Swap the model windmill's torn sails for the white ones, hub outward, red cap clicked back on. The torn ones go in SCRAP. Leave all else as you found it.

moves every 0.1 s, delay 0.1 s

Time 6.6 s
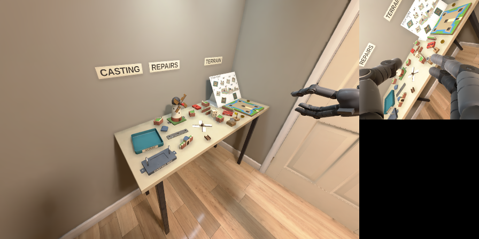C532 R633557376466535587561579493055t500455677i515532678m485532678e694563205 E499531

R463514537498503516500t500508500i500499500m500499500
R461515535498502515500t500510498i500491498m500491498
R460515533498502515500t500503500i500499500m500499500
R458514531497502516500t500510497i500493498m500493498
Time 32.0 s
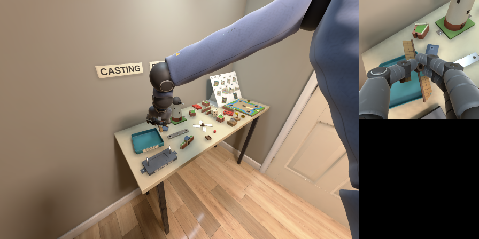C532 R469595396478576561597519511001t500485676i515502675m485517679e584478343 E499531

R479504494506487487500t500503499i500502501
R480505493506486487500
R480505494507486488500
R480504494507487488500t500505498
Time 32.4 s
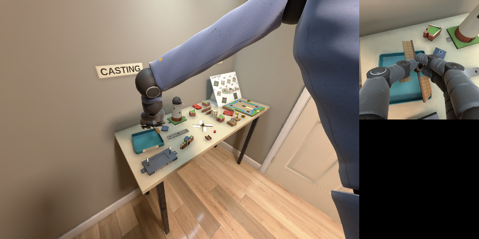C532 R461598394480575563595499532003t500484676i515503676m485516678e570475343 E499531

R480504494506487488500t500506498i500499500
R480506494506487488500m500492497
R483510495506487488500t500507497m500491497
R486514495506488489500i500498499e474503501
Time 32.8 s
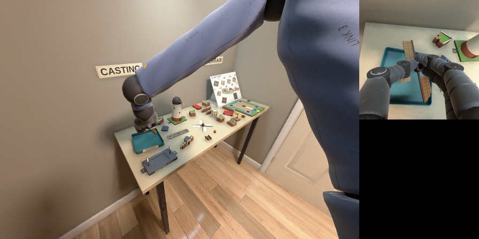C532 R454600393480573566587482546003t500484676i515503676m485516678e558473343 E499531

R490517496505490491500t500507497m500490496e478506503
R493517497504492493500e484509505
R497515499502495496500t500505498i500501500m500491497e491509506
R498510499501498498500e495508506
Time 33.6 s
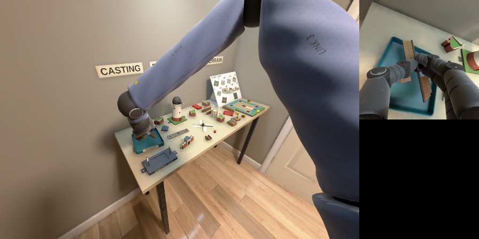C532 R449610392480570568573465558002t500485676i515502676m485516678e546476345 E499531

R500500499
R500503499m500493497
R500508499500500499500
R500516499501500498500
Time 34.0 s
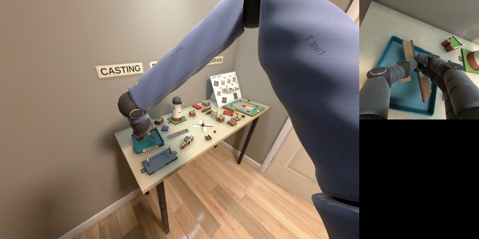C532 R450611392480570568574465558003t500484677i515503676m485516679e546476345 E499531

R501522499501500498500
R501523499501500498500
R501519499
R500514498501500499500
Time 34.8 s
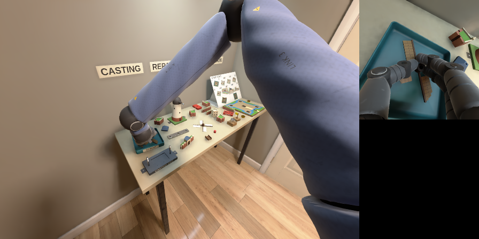C532 R450622392482569570573462557001t500486675i515503676m485518679e540484350 E499531

Rt500506498m500486495
Rt500505498i500498499m500489496
R500501500t500501500i500500499m500496499
R500498500t500499500i500502500m500501500
R500498499t500497500i500503501m500502500
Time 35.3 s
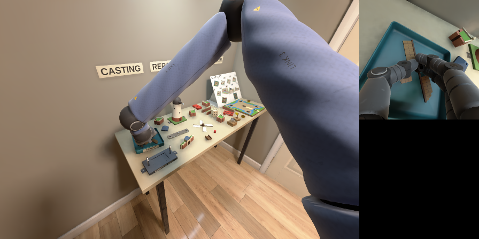C532 R450622392482569569573462557001t500487675i515502676m485518679e540484349 E499531

Rt500496500i500505501m500503500
Rt500495500i500505500m500504499
R499498499t500485501i500520501m500511499
R499494499t500480501i500521501m500509499e502496498
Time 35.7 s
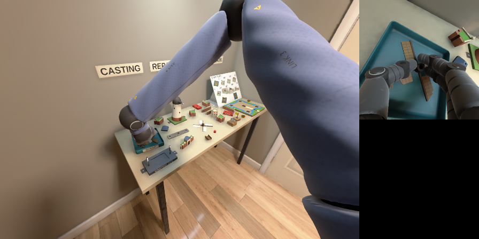C532 R451622392482570569572462557009t500483675i515507676m485522679e540483349 E499531

R499488499t500479502i500518502m500505500e504492496
R499479499t500483502e508488493
R500471499t500498501m500499500e513484491
R504465501500501500500t500506500i500502500e516481488
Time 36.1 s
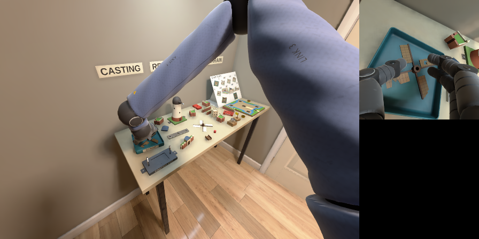C532 R451616392482570569572462558045t500461677i515527678m485529678e541480346 E499531

R508463503500504500500t500509500
R517469507500507500500
R526476512500511500500
R536484516500514501500
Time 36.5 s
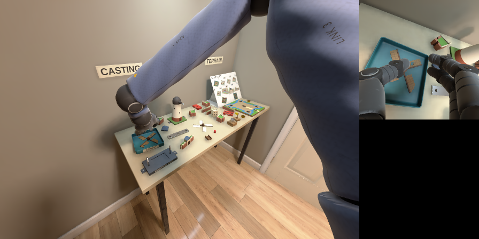C532 R455604393485570570575462554037t500469677i515528678m485529678e548471341 E499531

R543490519500517500500e510494496
R547493520500519500500e507495496
R546493520500519500500e507497498
R547494520501519500500e508500500
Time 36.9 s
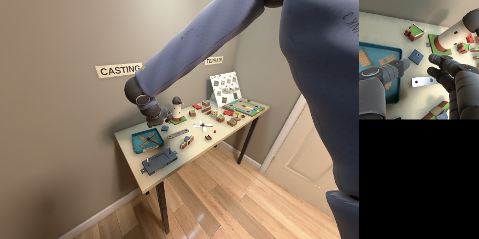C532 R475598402503570571587463532036t500470677i515528678m485529678e553468338 E499531

R548495521501519500500e508502502
R548497521500520500500e508504504
R547499521500519500500e508506506
R547502521500519500500e507509508
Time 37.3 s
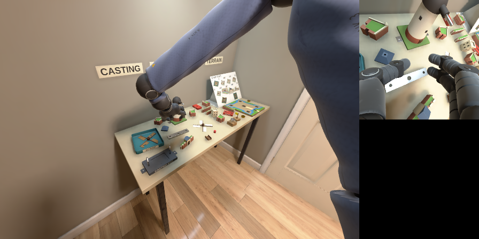C532 R496597412522570568593464507036t500470677i515528678m485529678e558468338 E499531

R548503521500519500500e507511509
R548503521501519500500
R547504521501519500500e499507505
R545506520500518500500e491503502
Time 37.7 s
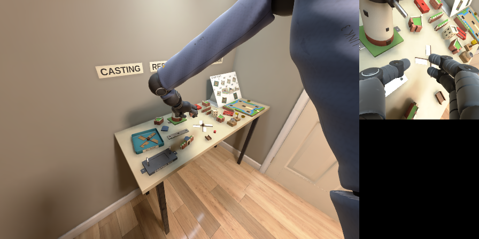C532 R518599421539571559592465481036t500470677i515528678m485529678e563471341 E499531

R541507518500517499500e494507506
R533513515500514500500e499516512
R525520511501510500500
R515522506501506500500
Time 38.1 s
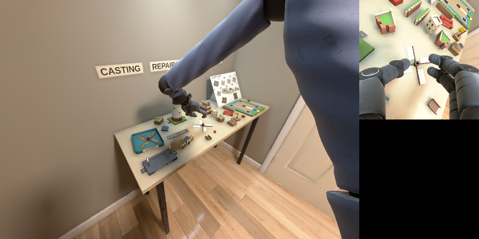C532 R535604428551571548585465461036t500470677i515528678m485529678e561473343 E499531

R506521502
R501517500
R499511499500500499500
R499505499
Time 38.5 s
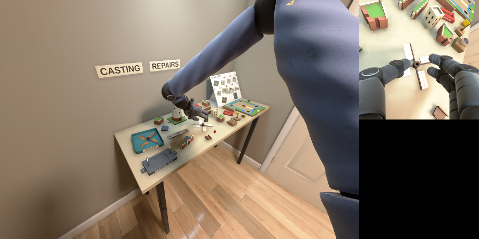C532 R538613429553571547584465457036t500470677i515528678m485529678e561480347 E499531

hold
hold
hold
R500503500t500505500i500495500m500494500
R501509502
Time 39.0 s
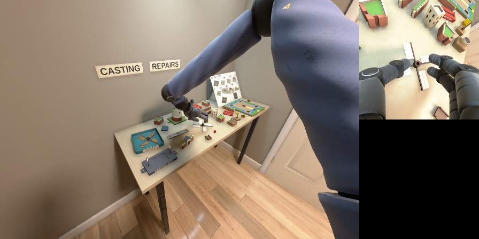C532 R538614429553571547583465457036t500470677i515528678m485529678e560481348 E499531

R503513504t500505500m500494500
R504514505t500505500i500495500m500494500
R506513505t500505500i500495500m500494500
R506510505t500505500m500494500
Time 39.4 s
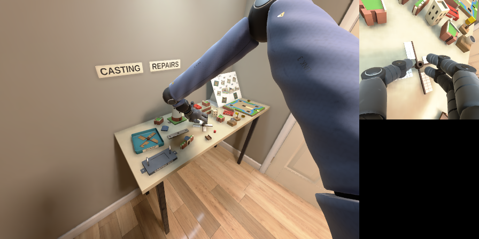C532 R539619431553571546583465457024t500476677i515523678m485522678e561485351 E499531

R504507503t500505500i500495500m500494500
R502504502t500505500i500495500m500494500
R500502500t500505500i500495500m500499500
Rt500502500i500495500
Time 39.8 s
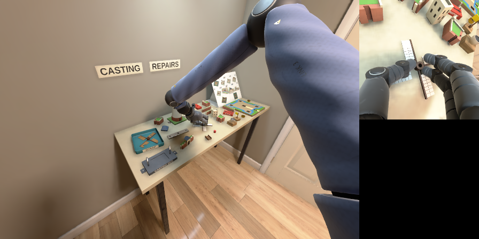C532 R541623433554570547583465457013t500482676i515518678m485516679e561487352 E499531

Rt500499500i500495500
R500502499i500495500
Ri500495500
Ri500495500
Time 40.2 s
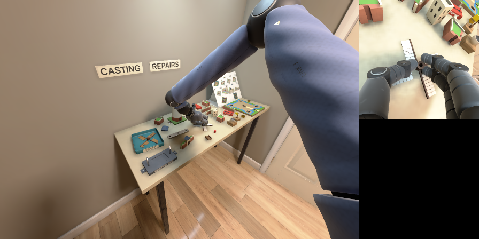C532 R541623433553570547583465457007t500485676i515512678m485517679e562488353 E499531

Rt500502499i500498499m500495498
Rt500507498i500496498m500492497
Rt500510496i500495496m500489496
hold
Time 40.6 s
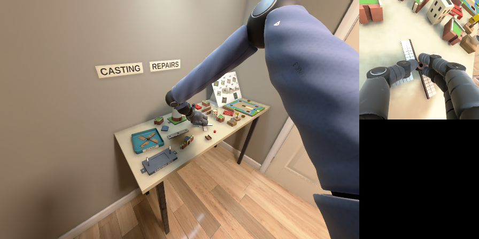C532 R541623433553570547583465457003t500486675i515507677m485516678e562488353 E499531

Ri500497498m500488496
hold
R499499499
R499495499i500499500
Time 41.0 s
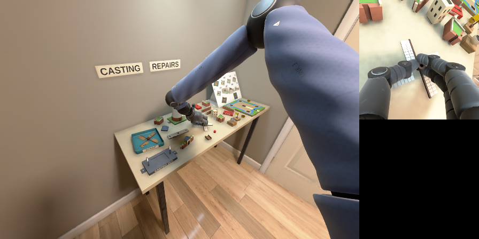C532 R541624433554570547583465457000t500488675i515503674m485516678e562488353 E499531

R499490499500501501500
R499480498501502503500t500505498i500500501m500490496e507489493
R499471498502503505500t500502500i500503502m500493498e513483489
R499463499503505508500t500501500i500504502m500494498e522481486
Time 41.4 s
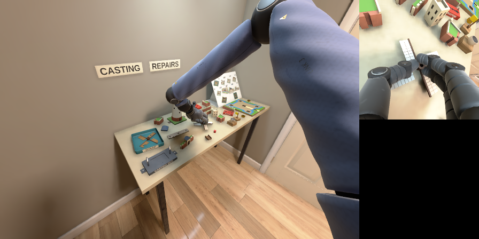C532 R541620433553571546583467456000t500488675i515503675m485516678e563485351 E499531

R500460499504506511500e530481485
R500463499505507513500t500503499i500501500m500494498e534484485
R498468499506508515500e535488486
R496475498506509516500
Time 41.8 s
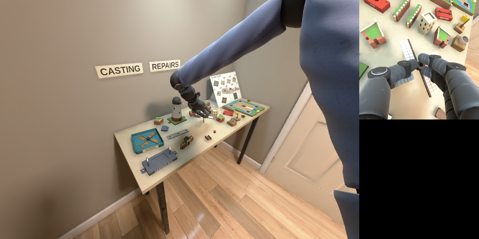C532 R541603433544577547583485446002t500486676i515506676m485516678e574476344 E499531

R495480498506509516500
R495484498506509515500
R495486498505509515500
R494487497505508515500
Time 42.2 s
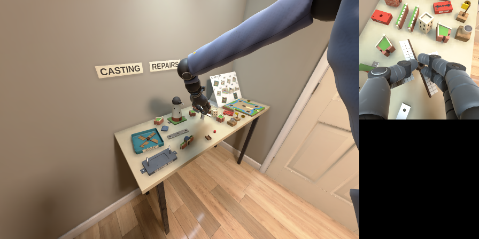C532 R539596433532581548575509435002t500486676i515506676m485516678e588474339 E499531

R494487497506508516500
R494487497506508516500
R494486497506509516500t500504499
R494487497506509515500e527505492
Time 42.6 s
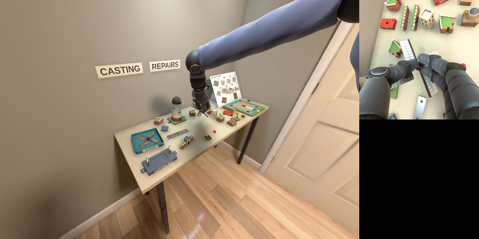C532 R536591432521583551564528429002t500486676i515506676m485516678e601475335 E499531

R494489497506508515500e527506492
R494491497506508515500
R494495497506508516500
R494498498506508516500
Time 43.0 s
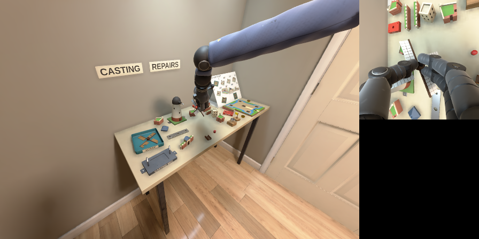C532 R534587431508582557544549424002t500487676i515506676m485516678e612477332 E499531

R494500497506508516500
R494502497506509515500
R494503496506509515500e522517498
R493503497506508516500t500504498i500499500m500493498e522517498
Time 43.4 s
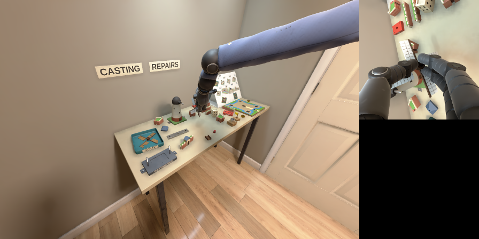C532 R531588431498577564521563425002t500487676i515506676m485516678e622483331 E499531

R494503496506508516500m500494498
R494502497506508516500
R493503497506508515500
R492502499506508514500t500503499
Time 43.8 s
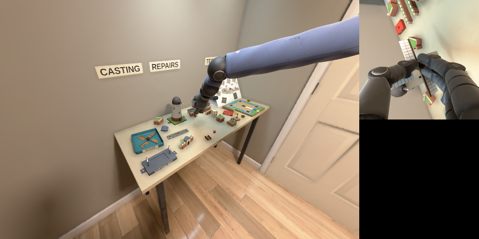C532 R528589430490570571496571430001t500487676i515505676m485516679e630489330 E499531

R491503501505507513500i500501500
R491501503504505510500
R491501504503503507500
R492499505502502504500e499506504
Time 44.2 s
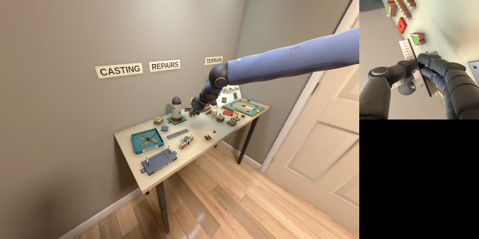C532 R525591431486563576477573435002t500487676i515506676m485516679e633496332 E499531

R494499505e497502503
R496498503
hold
hold
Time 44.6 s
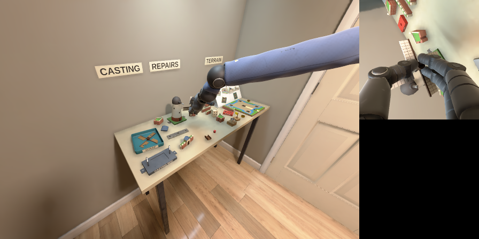C532 R523590433485562577474573437002t500487676i515506676m485516679e631496333 E499531

R499499499
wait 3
R498498499
hold
hold
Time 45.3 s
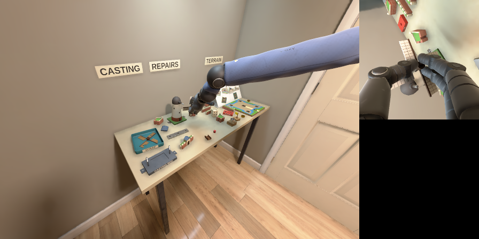C532 R523590433485562577475573437002t500487676i515506676m485516679e631496333 E499531

hold
R495497497
R490495495
R483491493
R478489492500500501500
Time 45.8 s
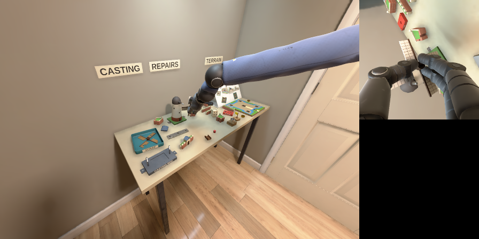C532 R521590433485562577475573437002t500487676i515506676m485516679e629495334 E499531

R477489494e486492505
R480492497501500500500e485494506
R486494500e490498505
R491497502e496501504
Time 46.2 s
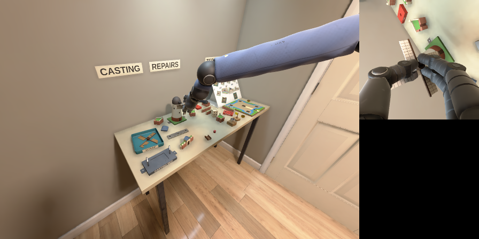C532 R512586431484561578474573437002t500487676i515506676m485516679e623491336 E499531

R496498502e500502502
hold
hold
hold
R498498500
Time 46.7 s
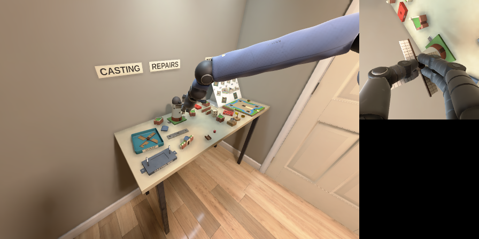C532 R511586432484561578474573437002t500487676i515506676m485516679e620491337 E499531

R496498502
R495498503
R495499503
R496498503
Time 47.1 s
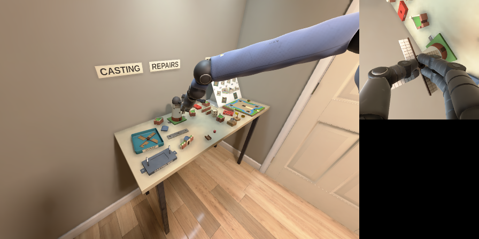C532 R510586433485561578474573437002t500487676i515506676m485516679e619491338 E499531

R495498504
R495498504
R495499504
R496499503500499500500
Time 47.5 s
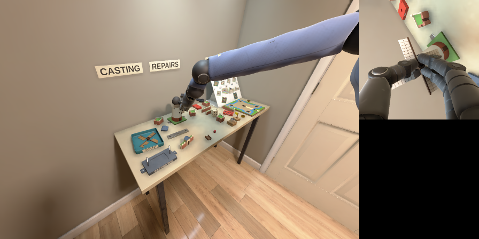C532 R508586435485561578474573437001t500487676i515506676m485515679e618491339 E499531

R496499503
R495499503
R495499503
R495498503
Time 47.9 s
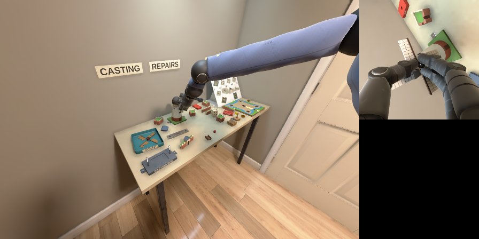C532 R507586437484561577475573437001t500487676i515506676m485515678e617492340 E499531

R495498503
R495499504t500506498i500498500
R499498499t500507497i500497499m500493498
R499498497t500507497
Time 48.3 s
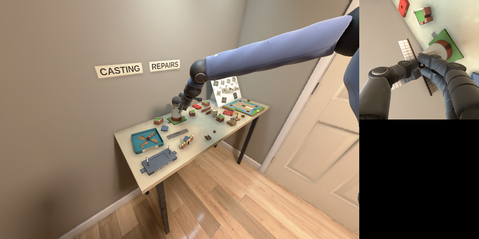C532 R506586438484561577475573437001t500487676i515506676m485515678e615492341 E499531

Ri500496499m500492497
Ri500498500m500491497
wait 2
Rm500492497
R498498498t500502499i500499500m500497499
Rt500499500i500501500m500501500
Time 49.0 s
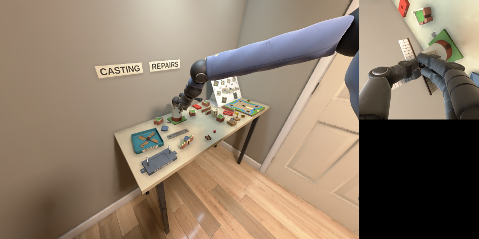C532 R506586438484561577475573437000t500488675i515505676m485515679e616492340 E499531

Rt500498500i500502500m500502500
Rt500497500i500504500m500503500
Rt500496500i500505500m500504500
R500499495t500489500i500518501m500510499
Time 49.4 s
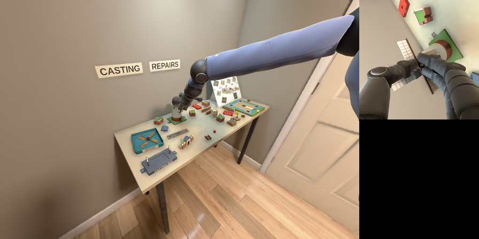C532 R506585438484561577475573437004t500485676i515506676m485518679e616492340 E499531

R503499492t500486501i500527502m500511500
R509499487499500500500i500526502m500508500
R515500484498500499500i500511501m500504500
R522503482495498498500i500500501
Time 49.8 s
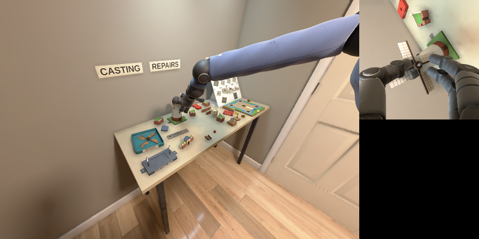C532 R508586435484562577475573436033t500473676i515529678m485527679e619492339 E499531

R528505482492497497500t500499500i500496500e528502483
R534506484489496495500t500499500
R536507485486495494500
R537509487484494494500
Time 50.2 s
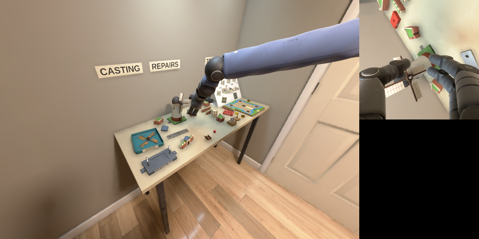C532 R522589427484572568482565427036t500470676i515529678m485529678e629492332 E499531

R539510488483493493500e522504485
R539510488483493493500e516502488
R539509488483494493500e511501491
R539510488483494493500e506501495
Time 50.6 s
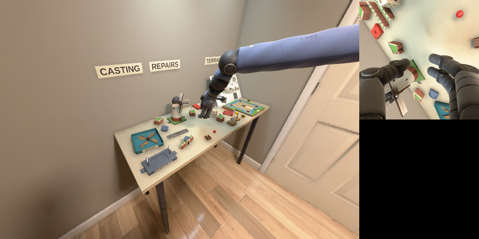C532 R538594421485587547495547412036t500470677i515529678m485529678e639493325 E499531

R538511489483494493500e502500498
R535513490483494493500
R531516491483494492500
R524523493484494492500
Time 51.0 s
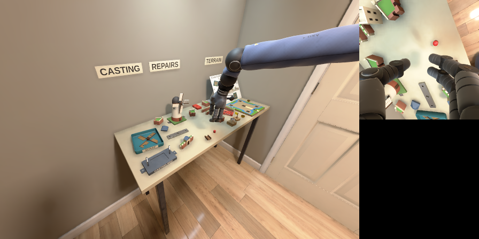C532 R554600416490597524507524403036t500470677i515529678m485529678e641493324 E499531

R516527496485494493500
R508528498488496494500e476506523
R502525499491497495500e478506521
R500518499495498497500e485506515
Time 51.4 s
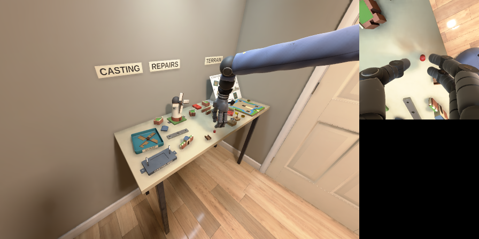C532 R561611414498600504516504401036t500470677i515529678m485529678e633495331 E499531

R499510499498499498500
R500503499
R499500499500500500500
hold
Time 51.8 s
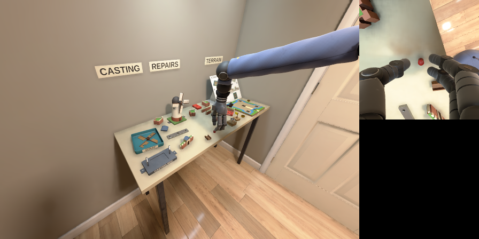C532 R561616414500600500518500402036t500470677i515529678m485529678e629496334 E499531

hold
R498505499t500504500i500496500m500495500
R497511499t500505500i500495500m500494500
R497515499t500505500i500495500m500494500
